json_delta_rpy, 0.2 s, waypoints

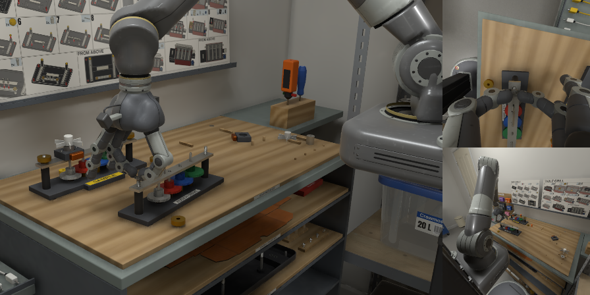R 490 366 986, 0 -1 -100, 100 6 0, 7, tips 0 -18 158, 30 95 176, 0 12 160, -30 95 176. Base. Camera -183 1071 1375, 53 -79 -32, -82 -57 4

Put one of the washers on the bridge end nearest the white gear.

{"arm": {"position": {"x": 0.3, "y": -1.3, "z": -1.2}, "grip": 0.00, "thumb": {"thumb_x": 0.0, "thumb_y": 4.0, "thumb_z": -2.2}, "index": {"index_x": 0.0, "index_y": -0.1, "index_z": 0.1}, "middle": {"middle_x": 0.0, "middle_y": -5.6, "middle_z": -3.3}, "ring": {"ring_x": 0.0, "ring_y": -0.2, "ring_z": 0.1}}}
